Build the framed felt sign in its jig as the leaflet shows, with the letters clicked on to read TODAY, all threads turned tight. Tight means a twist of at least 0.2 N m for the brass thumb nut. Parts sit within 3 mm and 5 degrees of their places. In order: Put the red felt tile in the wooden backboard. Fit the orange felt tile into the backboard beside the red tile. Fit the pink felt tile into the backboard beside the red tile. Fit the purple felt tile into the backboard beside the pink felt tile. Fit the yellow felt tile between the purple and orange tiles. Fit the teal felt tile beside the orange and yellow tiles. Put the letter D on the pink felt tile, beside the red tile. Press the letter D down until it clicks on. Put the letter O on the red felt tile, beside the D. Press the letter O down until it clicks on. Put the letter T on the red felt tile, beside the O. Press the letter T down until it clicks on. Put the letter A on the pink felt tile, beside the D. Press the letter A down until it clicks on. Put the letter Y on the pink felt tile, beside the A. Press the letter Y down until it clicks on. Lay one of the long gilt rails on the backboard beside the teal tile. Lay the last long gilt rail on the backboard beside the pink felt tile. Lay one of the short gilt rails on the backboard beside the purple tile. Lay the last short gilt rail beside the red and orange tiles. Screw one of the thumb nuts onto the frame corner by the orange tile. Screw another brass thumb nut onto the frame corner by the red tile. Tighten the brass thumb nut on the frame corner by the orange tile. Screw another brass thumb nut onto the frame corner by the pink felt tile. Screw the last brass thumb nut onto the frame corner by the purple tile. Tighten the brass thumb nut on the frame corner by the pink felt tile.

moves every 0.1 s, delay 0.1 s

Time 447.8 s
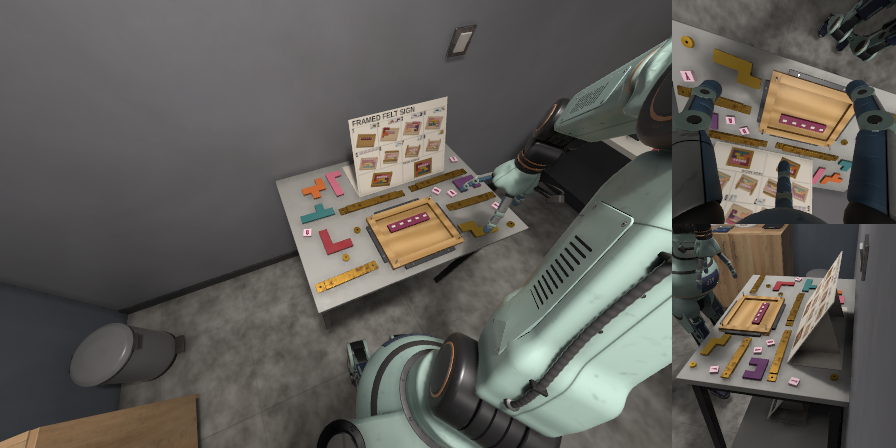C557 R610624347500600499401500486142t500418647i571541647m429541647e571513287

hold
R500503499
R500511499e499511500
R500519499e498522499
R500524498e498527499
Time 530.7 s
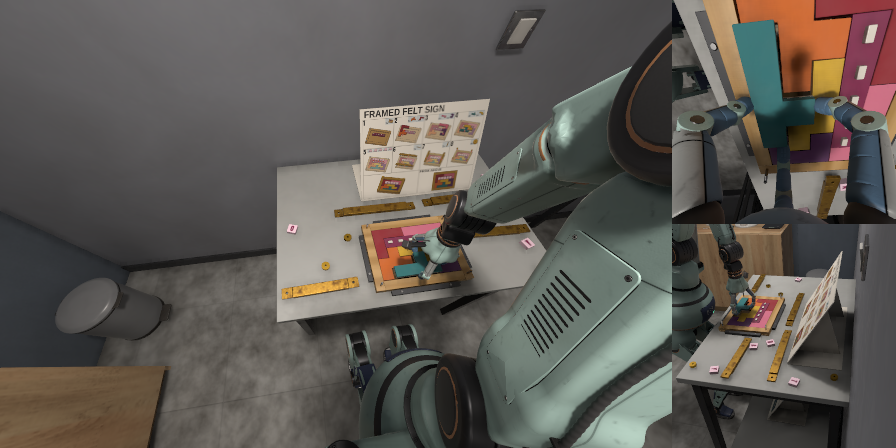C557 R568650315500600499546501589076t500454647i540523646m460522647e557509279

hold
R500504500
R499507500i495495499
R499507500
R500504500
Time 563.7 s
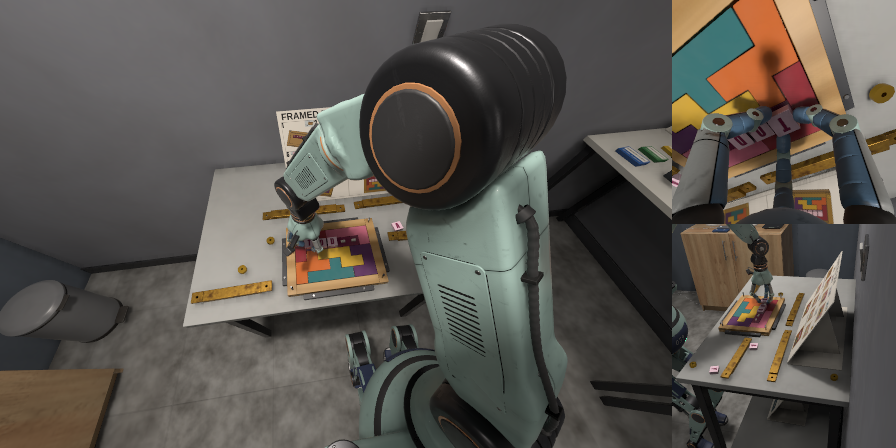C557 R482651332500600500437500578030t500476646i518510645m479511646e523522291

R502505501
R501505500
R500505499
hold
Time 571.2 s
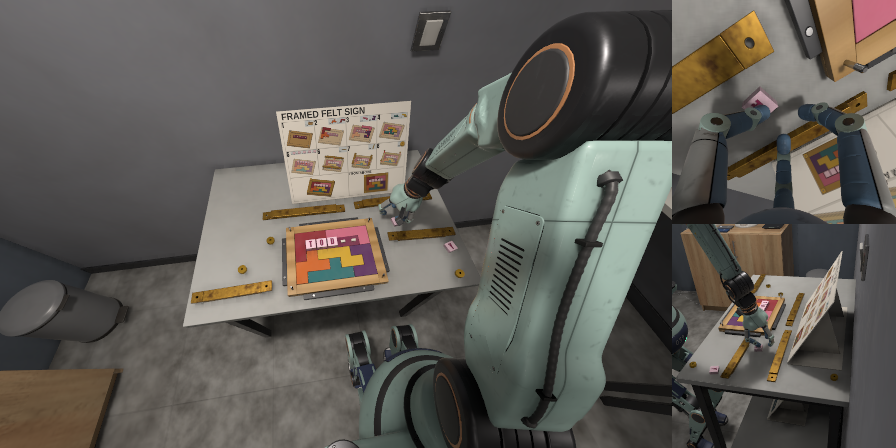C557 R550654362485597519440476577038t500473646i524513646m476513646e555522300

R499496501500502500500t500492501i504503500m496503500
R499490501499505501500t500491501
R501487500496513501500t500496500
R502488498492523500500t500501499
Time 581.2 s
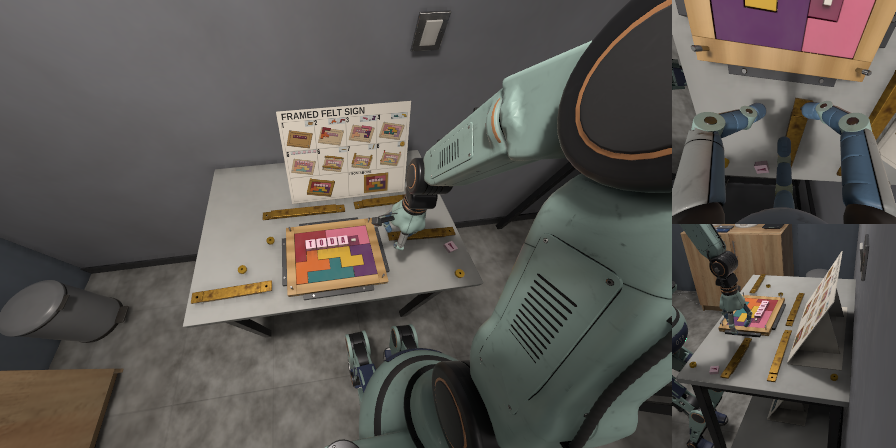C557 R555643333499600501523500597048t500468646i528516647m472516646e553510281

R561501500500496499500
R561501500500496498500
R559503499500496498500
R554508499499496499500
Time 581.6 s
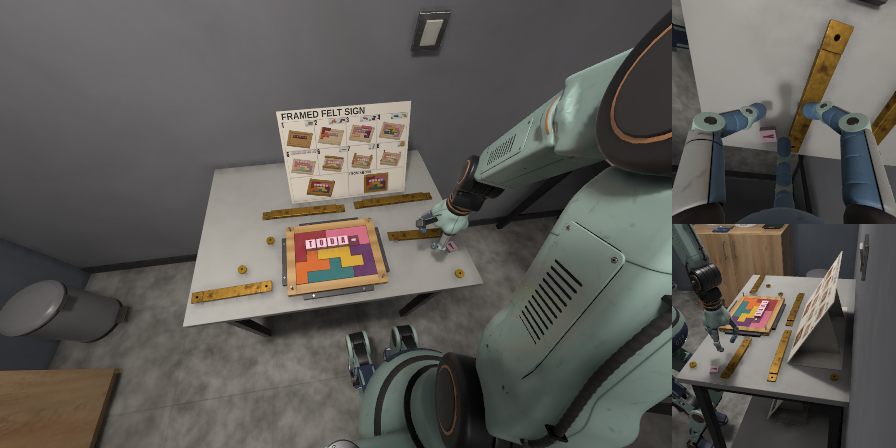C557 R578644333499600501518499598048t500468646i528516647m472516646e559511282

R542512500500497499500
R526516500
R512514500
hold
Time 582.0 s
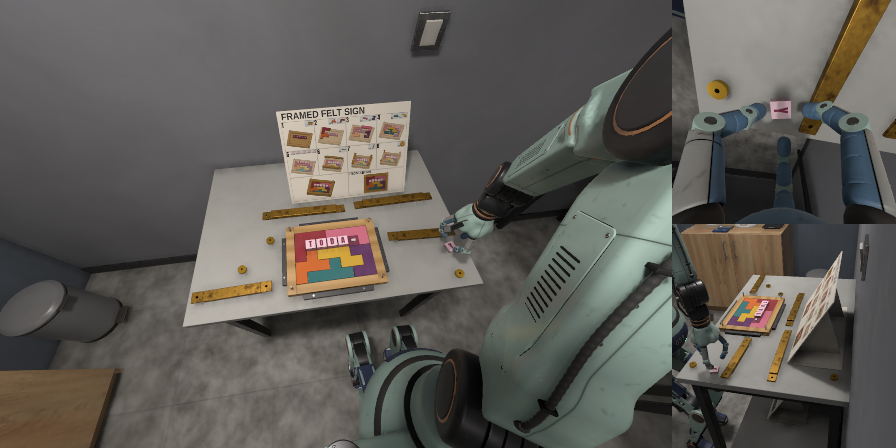C557 R593649332499600501515499599048t500468646i528516647m472516646e567515288

R500502500500499499500
hold
R500500500
R500502500
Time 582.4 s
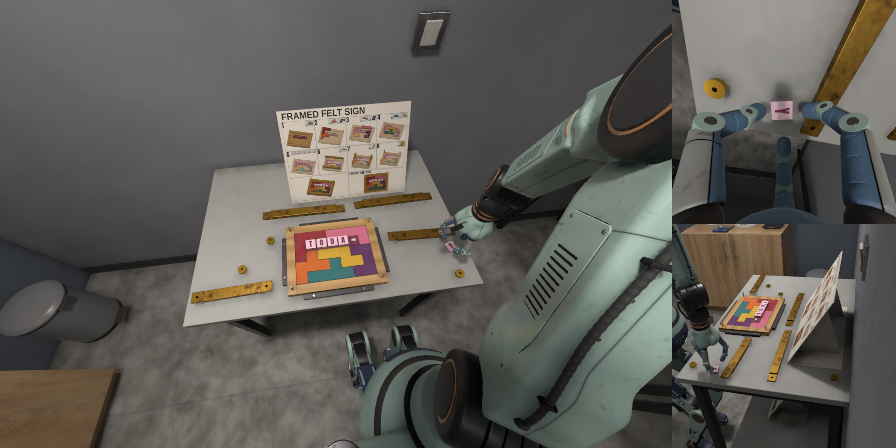C557 R593650332500600501514499599048t500468646i528516647m472516646e568516289

R501507499500498500500
R501511498499497500500
R500514499500498500500
R500514500
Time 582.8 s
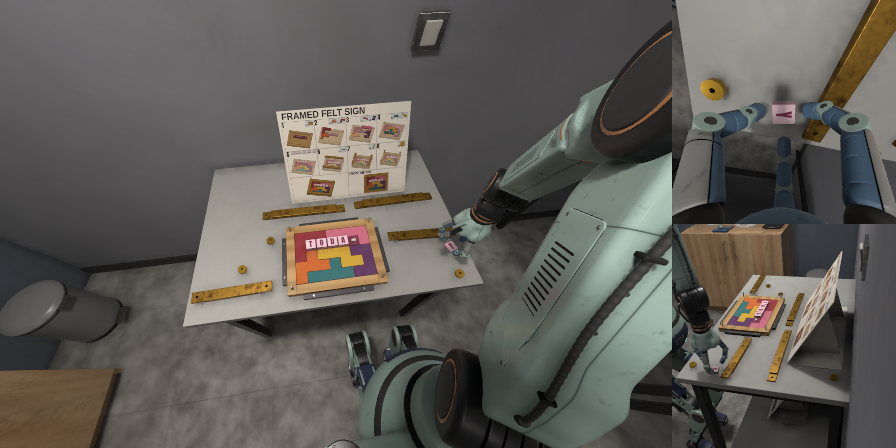C557 R594654332500600500511500599048t500468646i528516647m472516646e569518291

R500512499500499500500
R500508499
R500503500
hold
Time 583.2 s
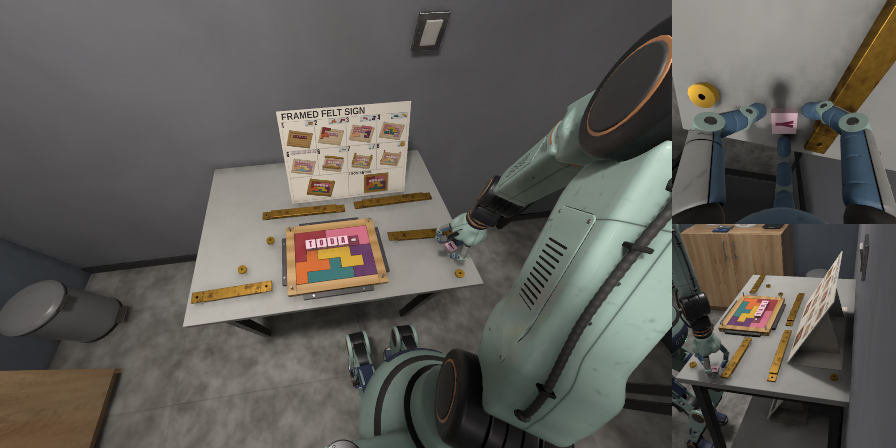C557 R594658332500600500510500600048t500468646i528516647m472516646e570520294

hold
Rt500511500i489494499m510494500
hold
Rt500511501i489493500m510494500
Rt500500499i499498499m501499499
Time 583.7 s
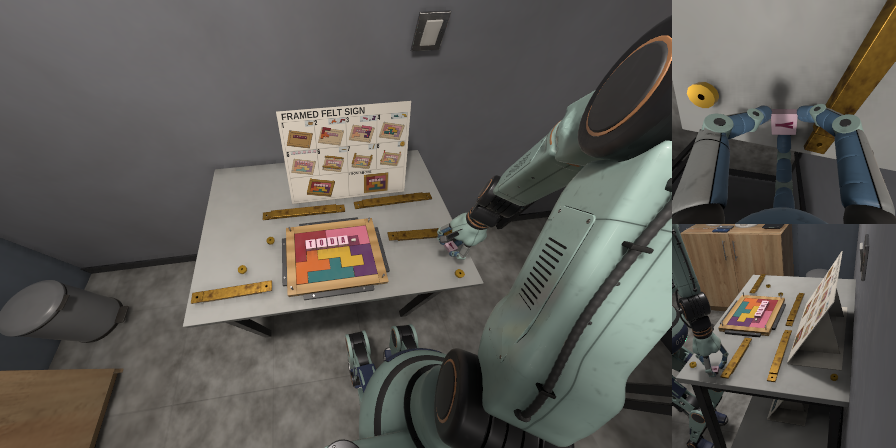C557 R594658332500600500510500600032t500476647i521513648m480512647e570520294

Rt500503497i495495496m503498497
Rt500506496i492493494m507496495
R500495500t500505498i494495497m504498498
R499486500
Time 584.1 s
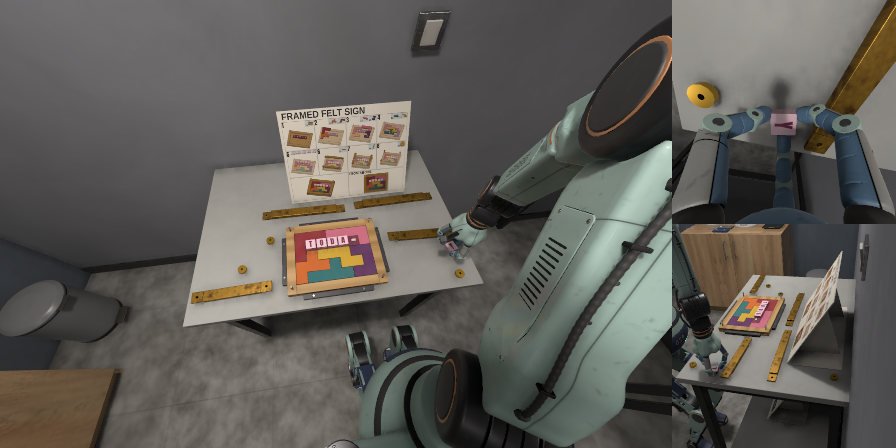C557 R594657332500600500510500599031t500476646i520512646m481511645e570520294

R491476500500501500500
R478469501500502500500
R462471502500504500500
R448481503499505500500t500506498i494494497m504498499
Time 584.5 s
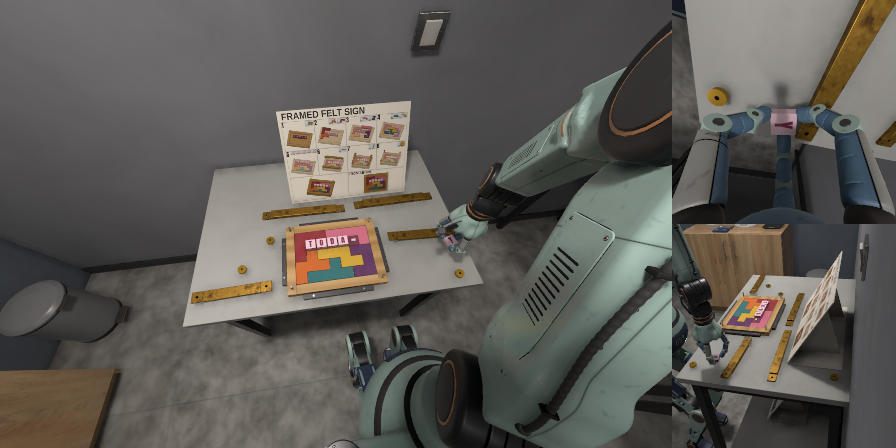C557 R584646332500600501513499599031t500476646i520512646m481511645e562513285

R440491504499506500500t500507497i493493496m505497498
R438497504500507501500i492492496m506497497
R437500503500507501500t500507497
R437500503500506501500
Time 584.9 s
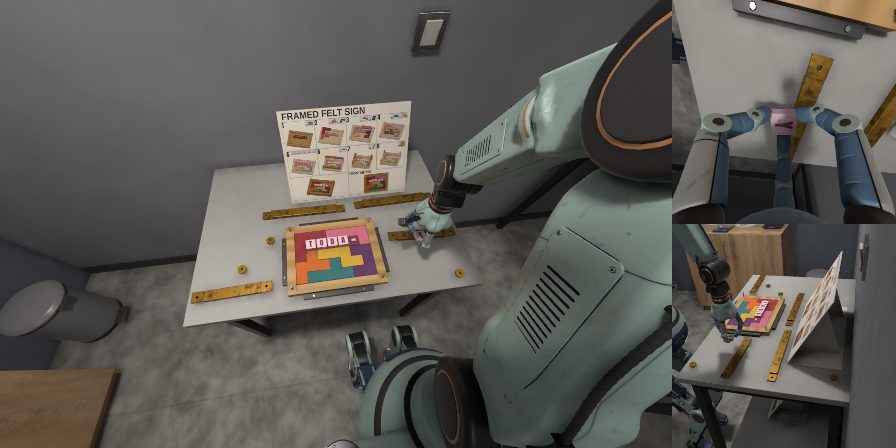C557 R558643334501600500523500597030t500476646i520512646m482511645e553511282

R437500504500506502500m505497498
R436501503500507502500
R438503503500507501500
R442506503500506501500
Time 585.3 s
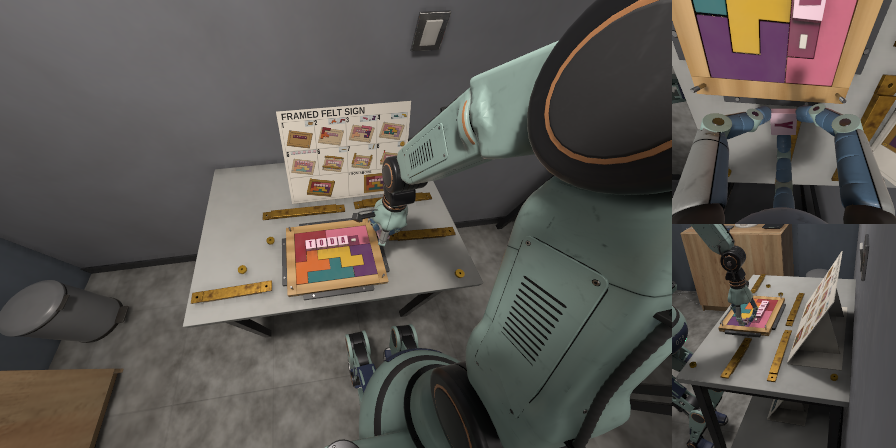C557 R531643335501600500533499595030t500476646i520512646m482511645e545512283

R453510503500504502500
R470513502500503502500
R484513501
R494510501t500506498i493493497m502498500
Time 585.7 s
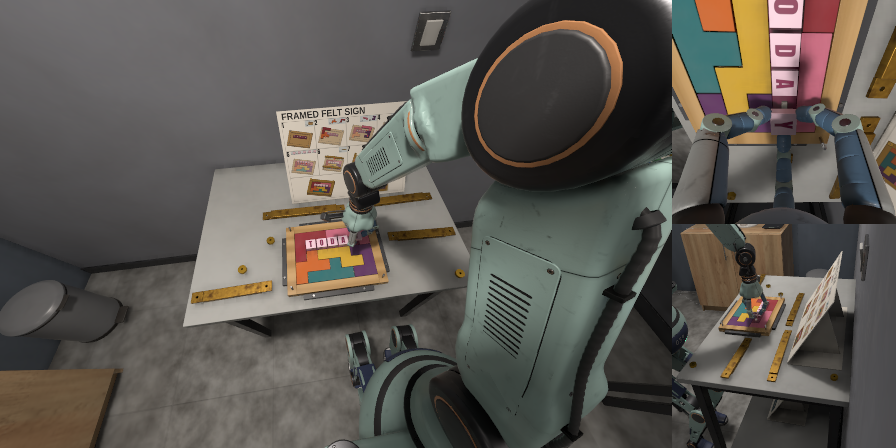C557 R517647336501600500537499593030t500476646i520512646m482511645e539515287

R498506500t500505498i495494497m500499500
R500503500m501499500
R500502500
hold
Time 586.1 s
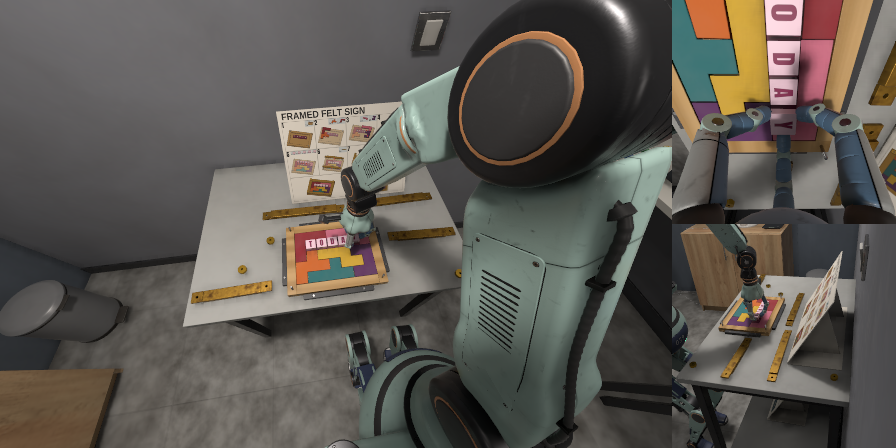C557 R516650336500600500537500593031t500475646i521512646m480511646e538517290

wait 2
R500501500
R500503500
R500505500
R500506500
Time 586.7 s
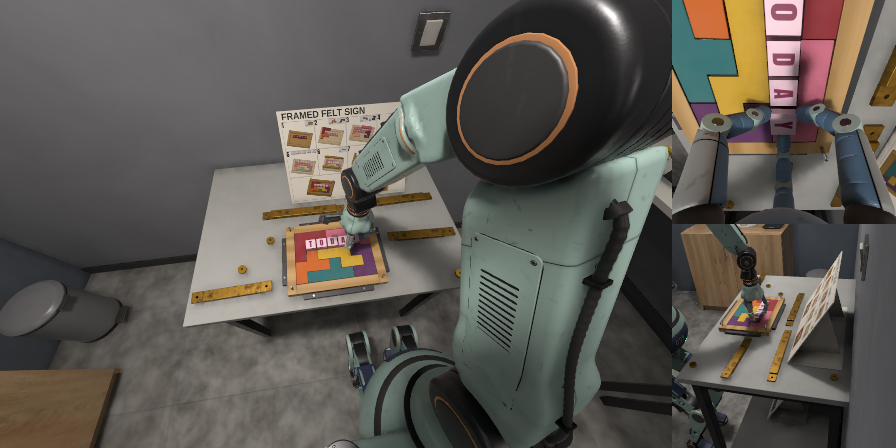C557 R516651336500600501537500593031t500475646i521512646m480511646e538517290

R500506500
R500505500
hold
hold
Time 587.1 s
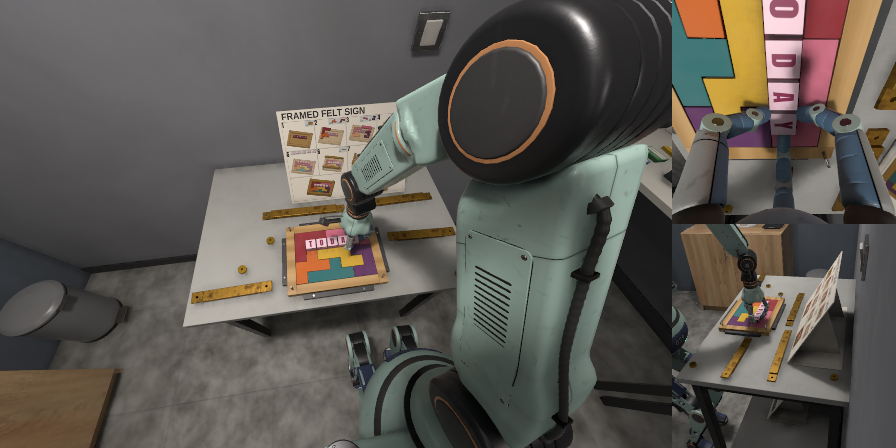C557 R516653336500600500537500593031t500475646i521512646m480511646e537518292

Ri496495498
Rt500502500i499498500m501500500
Rt500499500i501500500m499501500
Rt500497500i503501500m497502500
Rt500495500i504502500m495502500
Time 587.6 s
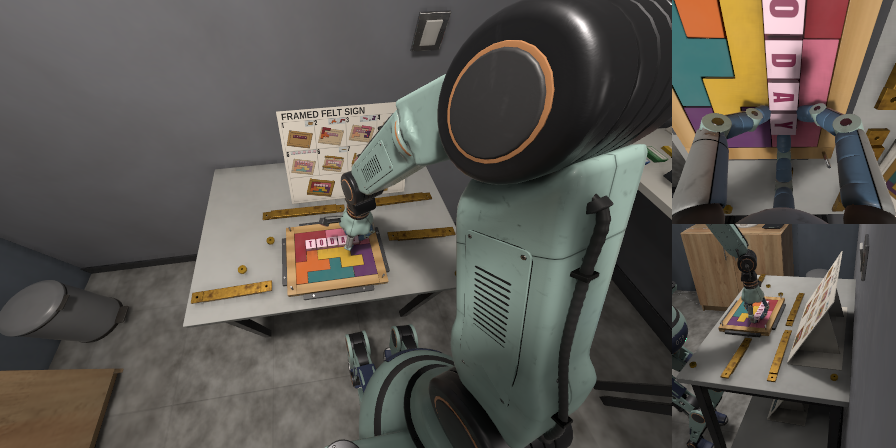C557 R516653336500600500537500593034t500474646i522512646m480512646e537518292

Rm496502500
Rt500498500i503502500m496502500
Rt500499500m497502500
R500499500i502501500
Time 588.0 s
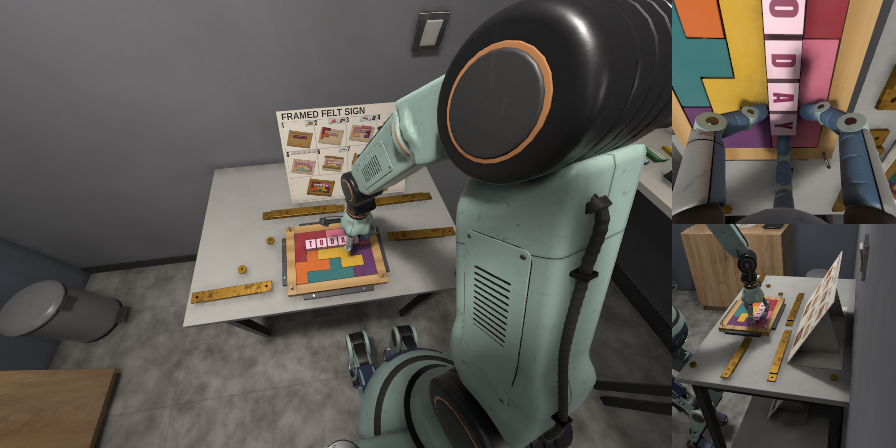C557 R516653336500600500537500593043t500470646i526514646m475514646e537518292

R500497500t500499501m498502501
R500494500
R500492500i501501500
R498491500t500499500
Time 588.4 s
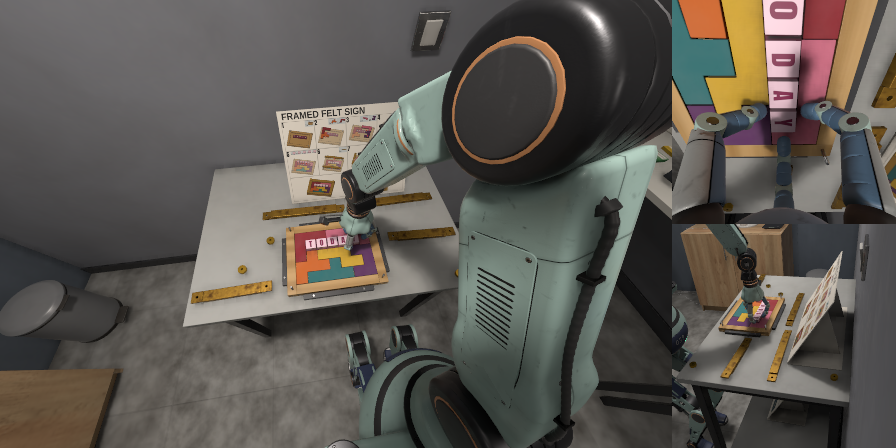C557 R516651336500600501537500593046t500469647i527515646m473516647e538517290

R491494499
R483498497
R482500497
R486501498
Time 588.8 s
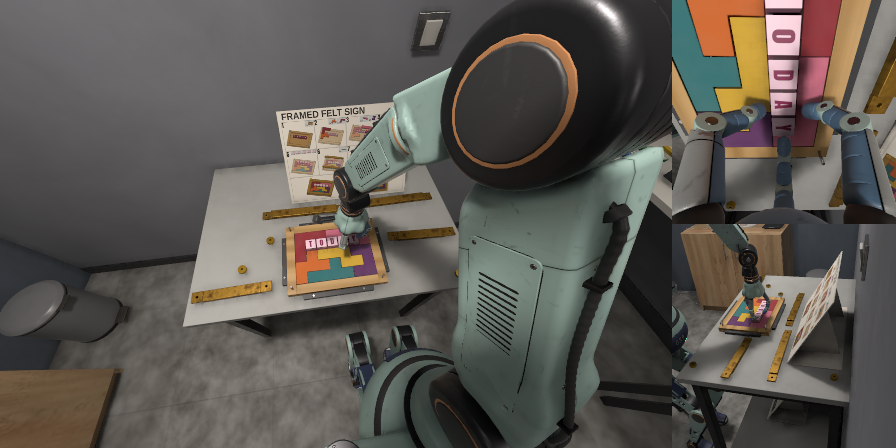C557 R510649336500600501537499593048t500468647i528516646m473516647e536517289

R493505499
R498509499499499500500
R500510499
R499510500
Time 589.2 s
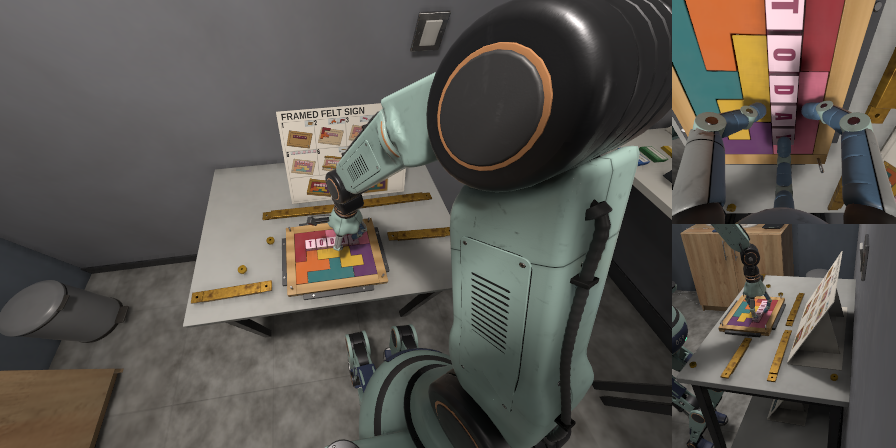C557 R509651336501600500536499593047t500468647i528516646m473516645e534518291

R499503500
R499497499
R499497500m499500503
R500498500m500500501
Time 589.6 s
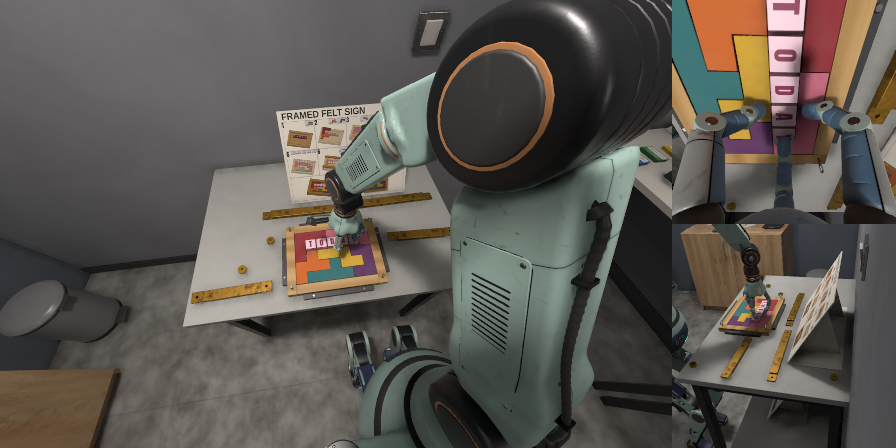C557 R508650335501600500536500593048t500468647i528516646m472516647e535518290

hold
Rm501500499
R501499501t500495500i505503500m495503499
R504493504500497500500t500493500i506503500m494503499
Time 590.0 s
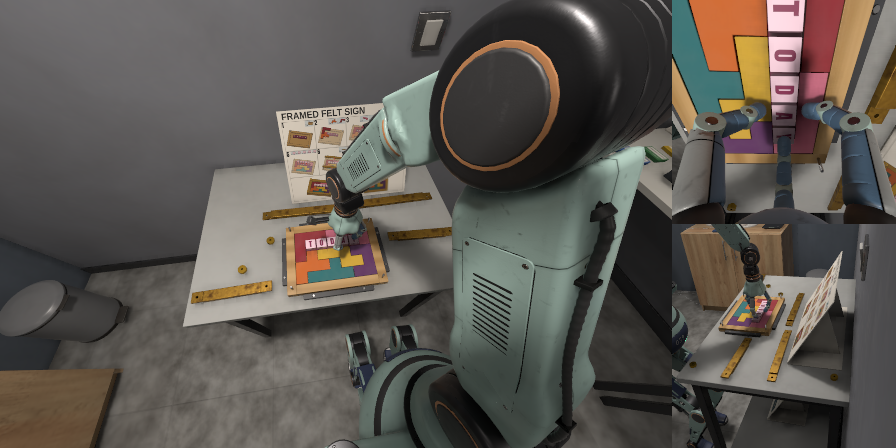C557 R508650335500600500537500593048t500468647i528516646m473516647e535518290

R509486509500493500500
R520486518500483500500
R531491528501472500500i501501500
R538495535501463500500
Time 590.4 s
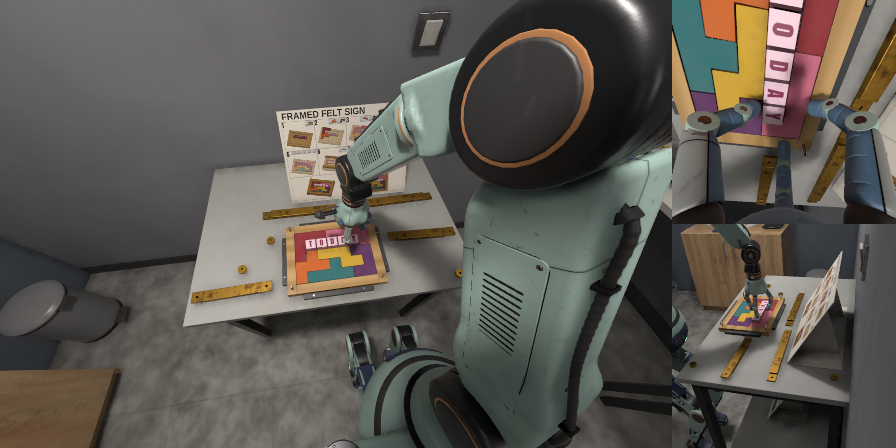C557 R515645341500600500518500598061t500461647i533519646m467519646e538516289

R541498537500459499500
R542499538500458499500
R542500539501457499500
R542501539501456499500
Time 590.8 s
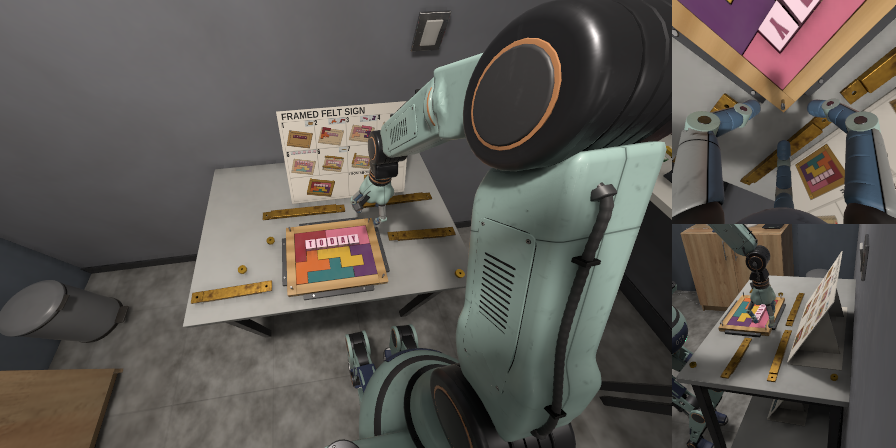C557 R533643358499600500458500591061t500461647i533519646m467519646e544520295

R541502538501458499500
R538505535501462499500
R533509530501468499500
R522513520501479499500
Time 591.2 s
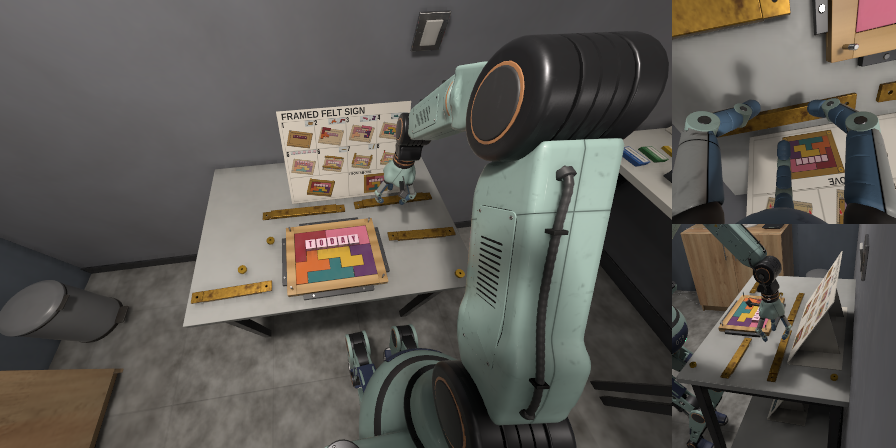C557 R550645373499600500414499551061t500461647i533519646m467519646e551527304

R512515511501489499500
R504510504501496499500
hold
hold
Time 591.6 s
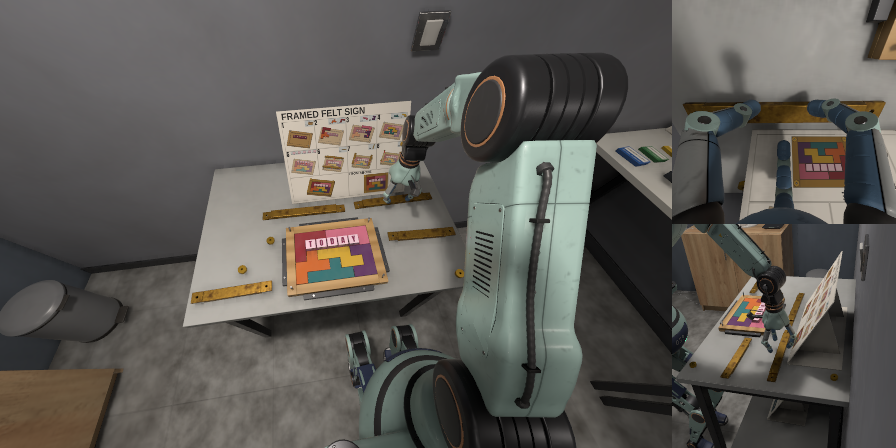C557 R555650378500600500407500537061t500461647i533519646m467519646e553533310

hold
R500505500
R500509500500499500500
R499513500
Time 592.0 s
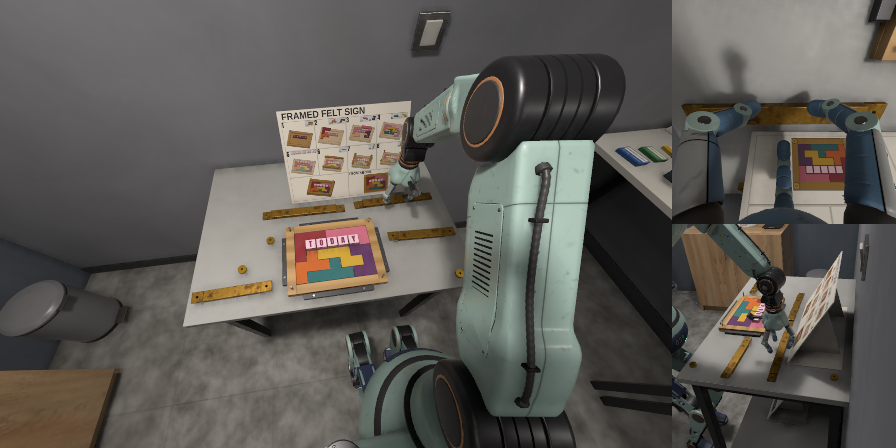C557 R555652378500600500407500536061t500461647i533519646m467519646e553533311

R499514499
R500513499
R500510500
R500506501
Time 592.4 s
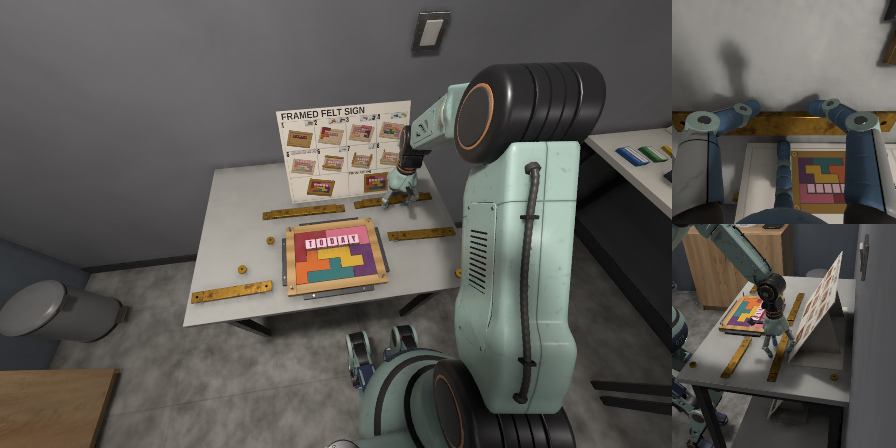C557 R555657377500600500407500536061t500461647i533519646m467519646e553535312

Rm499501501
R500501500
Rm498502501
hold
R501499499
R501498498499500500500
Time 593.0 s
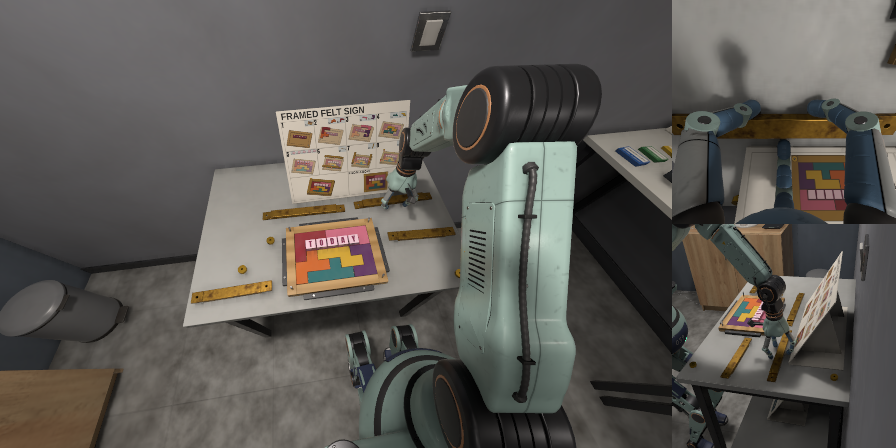C557 R555658377500600501407500536061t500461647i533519646m467519647e553536313

Rm499500500
hold
Rm500499500
hold
Rt500506500i495497501m506497500
Rt500512500i490494501m511494500
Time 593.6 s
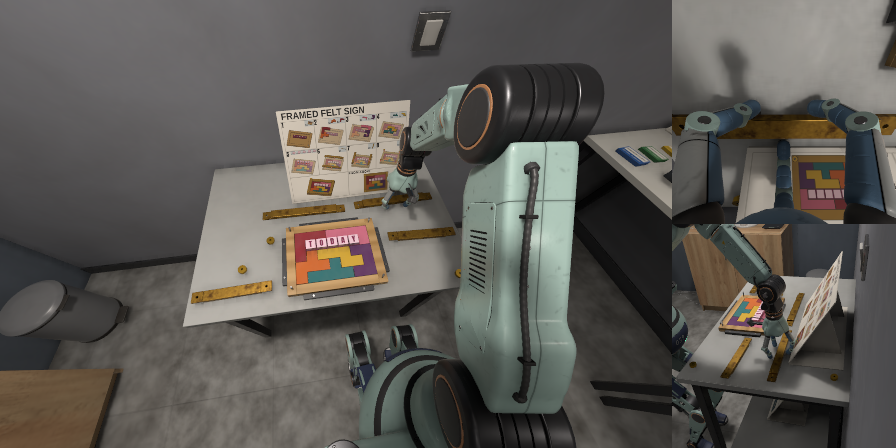C557 R555657377500600500407500536061t500461647i533519646m466519647e553536313

Rt500512500i490494500m511494500
Rt500512500i488493500m511494500
Rt500500499i498499498m503498498
Rt500500498i498500498m504497497
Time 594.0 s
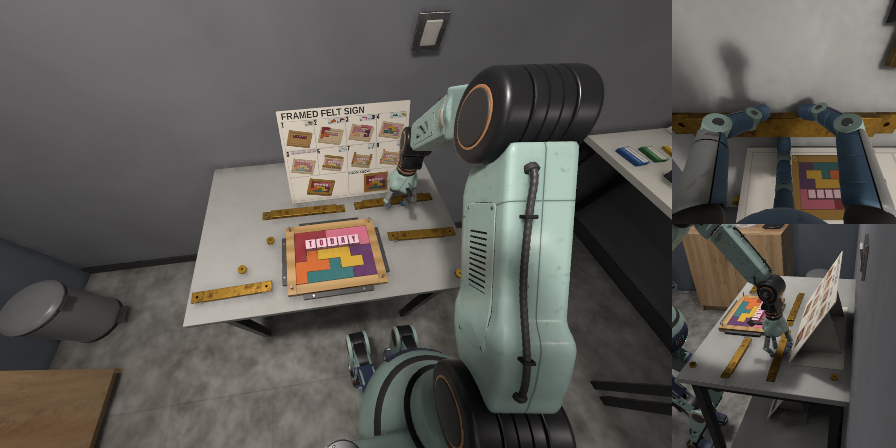C557 R555657377500600500407500536038t500474647i523512647m475515648e553536313

R500499500i500502498
R500490500t500506499i495500499m508495497
R499479498m509495497
R493467490t500506499i494499499m510494497
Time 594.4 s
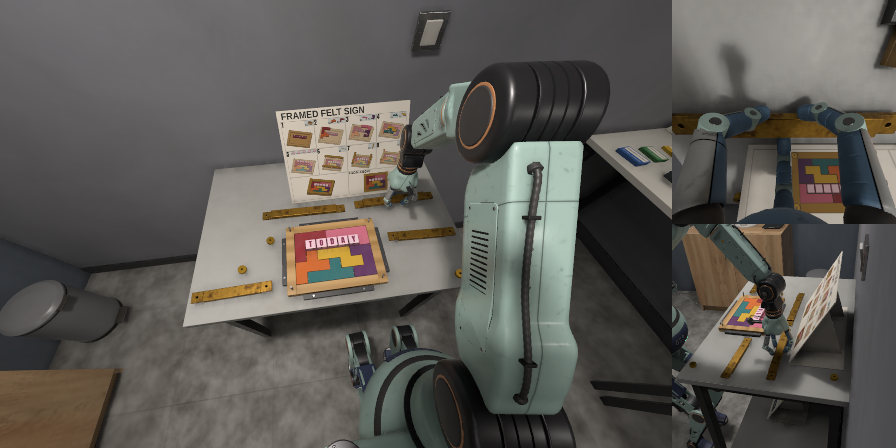C557 R555654377500600500407500536038t500474646i523512646m475515647e553535312

R486461479i493498498
R477467465i493499498m509493497
R469479454
R466490449i494501499
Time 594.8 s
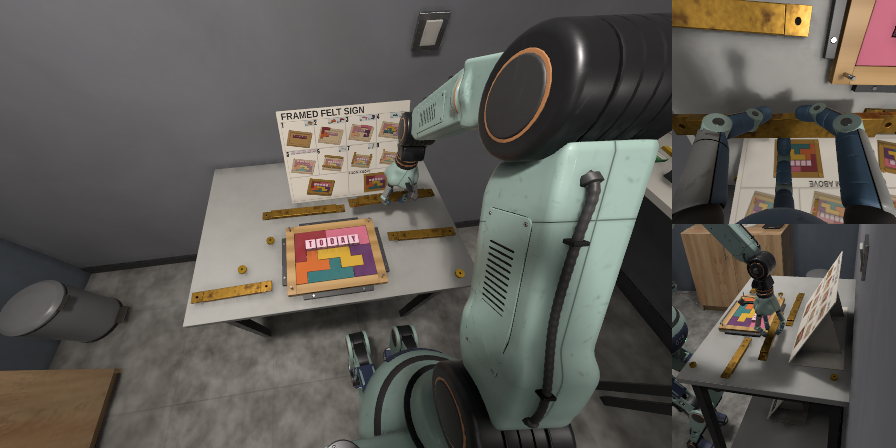C557 R547640365500600500407500536036t500475646i521511646m475514647e551523300

R465497447499501500500
R464500446
R464500446i494497498m511495497
R464500446
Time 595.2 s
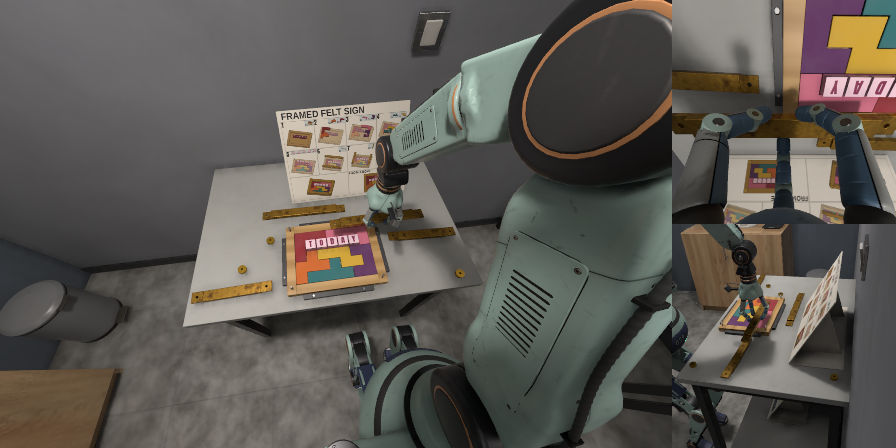C557 R532639342501600501407500537036t500475646i521512646m474514647e546513285

R464500446
R464501446i494500498m510494496
R465502447499501501500
R466504448
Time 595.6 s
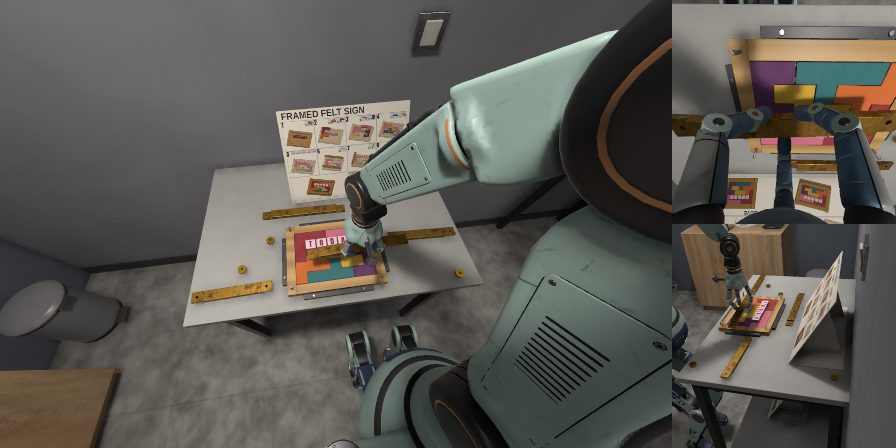C557 R516639319501600501407501537035t500476646i521509646m475515647e544508273

R469506453t500504499i494502499m509493497
R478511467
R486514481
R493512491
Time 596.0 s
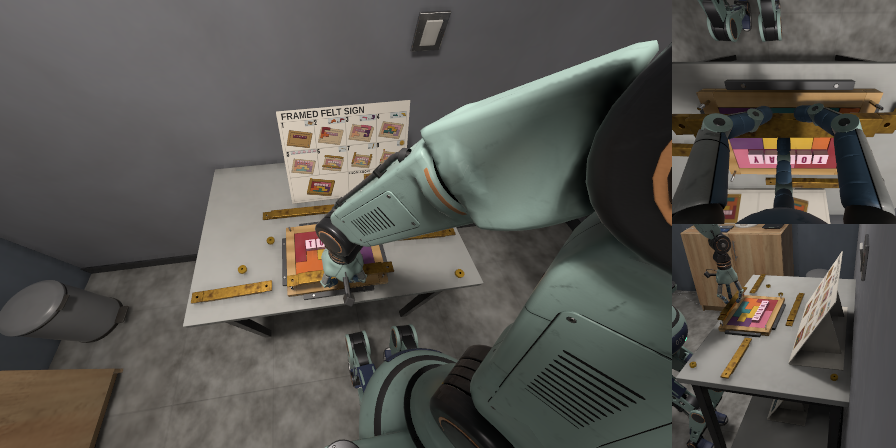C557 R505642302501600501407500538035t500476646i520510646m474514648e541506269

R498507497
R500504499i496499498m511494496
R500503500499500500500
hold
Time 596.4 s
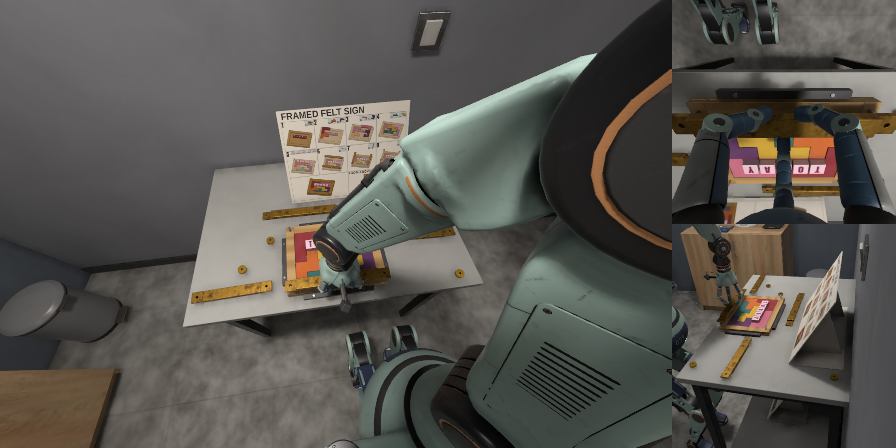C557 R504645300500600500407500538035t500476646i520510646m474515648e538508271

hold
hold
R499499501500502500500
R499499502500503499500
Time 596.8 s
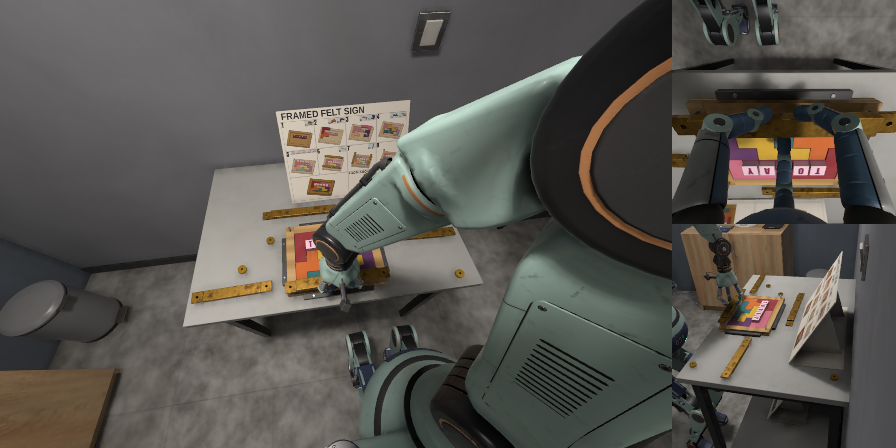C557 R504645300500600499408501539035t500476646i520509645m475515647e538508272

R499501502
R499502500501501499500i494501498m510493496
R500502499
R500502498500500500500
